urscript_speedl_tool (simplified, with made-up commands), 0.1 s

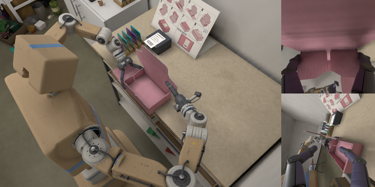R 44 921 599, -39 26 88, 37 92 -11, 59, tips 0 -38 146, 0 37 146. L -146 1100 786, 45 67 -59, 80 -1 60, 126, tips 0 83 140, 0 -80 142. Base. Camera 1968, -9 84 53, 99 11 0

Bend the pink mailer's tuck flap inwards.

right: speedl(in_tool([0.054, -0.050, 0.004, 0.33, -0.30, 1.02]), a=5)
right: rq_move(137)
right: set_thumb([0.000, 0.000, 0.000])
right: set_index([0.000, 0.000, 0.000])
left: speedl(in_tool([0.000, 0.000, 0.000, 0.00, 0.00, 0.00]), a=5)
left: rq_move(0)
left: set_thumb([0.000, 0.000, 0.000])
left: set_index([0.000, 0.000, 0.000])
set_base([0.000, 0.000, 0.00])
